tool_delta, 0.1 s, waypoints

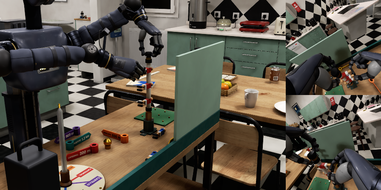R -15 317 1307, 48 53 70, 82 0 -57, 16, tips 15 25 124, 15 68 125, 6 44 74, -10 40 66, -21 39 60. L 23 250 1356, -7 99 -12, -85 0 53, 37, tips 15 -21 124, 24 -73 125, 6 -72 125, -10 -41 64, -22 -39 58. Base. Camera 600, 0 30 95, 100 0 0

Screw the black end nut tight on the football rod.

R500500500500498500499t500499500i500500500m500500499r500500500l500500500 L501499500506500448501t500500500i500501500m500500500r500500502l500500501 B500500500
